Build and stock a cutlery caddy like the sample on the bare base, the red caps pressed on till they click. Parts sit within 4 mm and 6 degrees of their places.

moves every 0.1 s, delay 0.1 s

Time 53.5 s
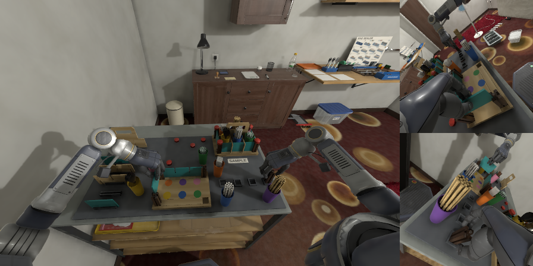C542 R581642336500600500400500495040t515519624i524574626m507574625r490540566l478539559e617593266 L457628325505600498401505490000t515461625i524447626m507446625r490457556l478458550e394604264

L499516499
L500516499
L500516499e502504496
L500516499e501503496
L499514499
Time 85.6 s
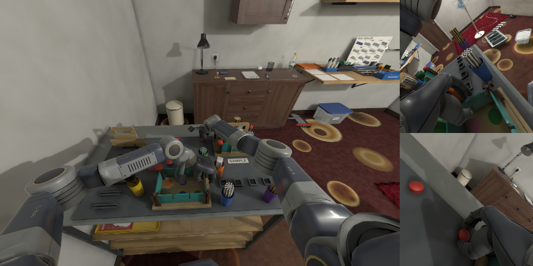C542 R506656407500600500478500598023t515526624i523564625m506565625r490540561l479540555e556588317 L507639327504600498401504491023t515472624i524434626m506434625r490460566l479461559e412587291

R500485498e502491503 L490463501500496500500
R500472498t500514497r500501497l500500498e507486504 L479460502500492500500
R499460497l500501498e509483505 L467471504500487501500
R496454492500499500500m499492497e513479504 L457486506499483501500
R492453483500496500500t501514496i499494498m499491497r499501498l500501499e517481502 L453495508499482500500
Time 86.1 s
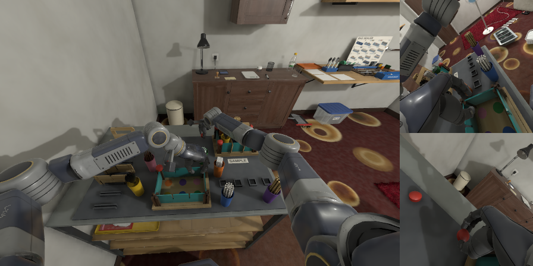C542 R506643406500600500478500598023t515527624i524565625m507565625r490541558l479540552e560583318 L496623329503600499403503476023t515472624i524434626m506434625r490460566l479461559e403577289

R487460473499494500500t501515496i499493498l500501499e517485500 L453498507500482500500
R482472463499493500500t501517495i499492498m500490496r500501499 L453499507500481501500
R478484455500491500500t501518495r500502499 L453500507500481501500
R476493452500490500500 L454500508500482501500
R476498451499490500500e508502497 L454500508499482501500e483495475
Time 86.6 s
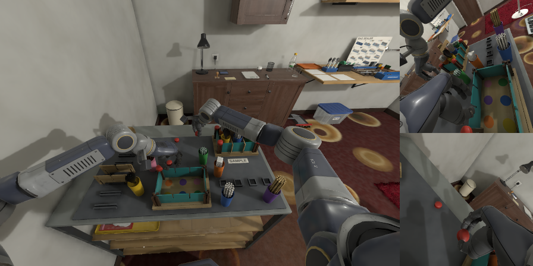C542 R497627388500600500465500594022t515527624i524564625m506565625r490542556l478542551e571576318 L470622334503600500418503443023t515472624i524434626m506434625r490460566l479461559e387576273

R476500450499490500500e505501498 L453500508499481501500e484494475
R476500450499490500500e502502499 L453500507500481501500e486495475
R476500451500490500500e499503500 L454499507500482501500e489496478
R476499451500489500500e496503501 L454498508500482501500e491496479
R476499451499489500500e493503501 L454499508500481501500e493498483
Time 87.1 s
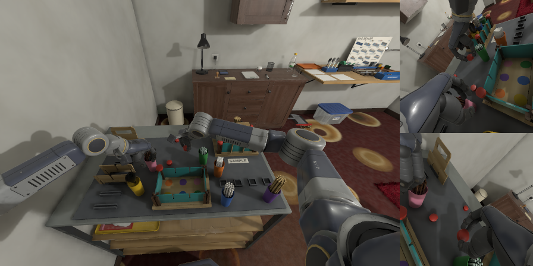C542 R484627361500600500448500585022t515527624i524564625m506565625r490543556l478542551e574577317 L444622339503600500443501418023t515472624i524434626m506434625r490460566l479461559e379574259

R476499451499490500500e490502502 L454500508500481501500e494498485
R477500451500490500500e487502503 L454500508500482501500e495496486
R476500451500490500500e484502504 L454499508500482501500e496495488
R476500451499490500500e481502504 L454500507500481502500e497497491
R477499451499490500500e478502504 L455504507500482502500e498499493
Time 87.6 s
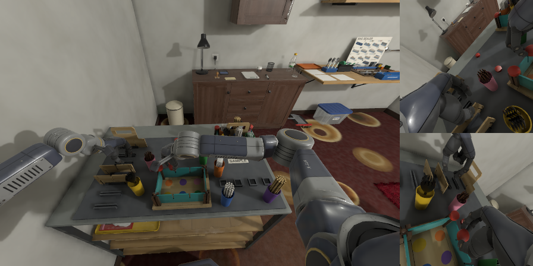C542 R470627335500600500432500574022t515527624i524564625m506565625r490543556l478542551e568578319 L418622344502600500475500403023t515472624i524434626m506434625r490460566l479461559e375572250

R477499451500490500500e476502503 L457513507500483501500e498504494
R478500453500490500500e474502503 L461522506500484500500e501509498
R483504464500492500500e479504501 L471532505500488501500e503515500
R489507476500495500500e486505500 L482539503500492501500e504520502
R495505487 L493536501e505520503
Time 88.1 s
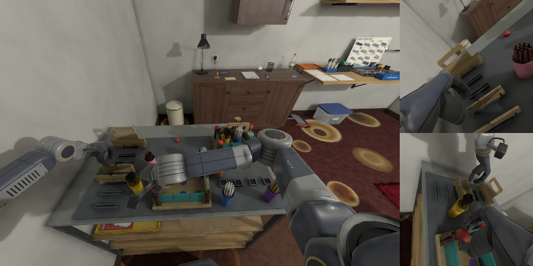C542 R459628312501600500421501561022t515527624i524564625m506565625r490543556l478542551e556580320 L398634348501600500503500400023t515472624i524434626m506434625r490460566l479461559e376576247

L499528499e504515502
Rt502517495 L502515499
L502504499
hold
L501499499
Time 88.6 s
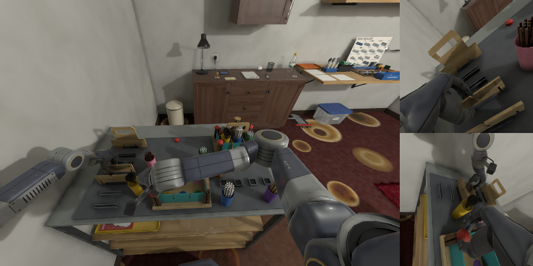C542 R458629310501600500420501561022t516527624i524564625m506565625r490543556l478542551e553580320 L397645348500600500505500400023t515472624i524434626m506434625r490460566l479461559e377582247

hold
hold
R502500500
L502499500
R502500499
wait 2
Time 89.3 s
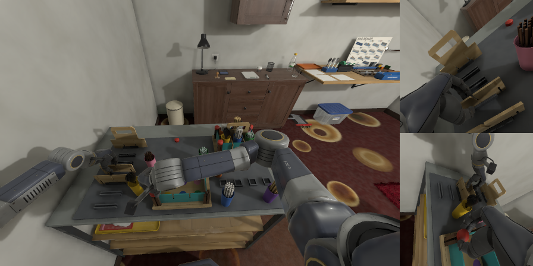C542 R458629310501600500420501561022t516527624i524564625m506565625r490543556l478542551e554581320 L397645348500600500505500400023t515472624i524434626m506434625r490460566l479461559e377582247

R501502499
R501505499
R501506500
R501506500
R502506499
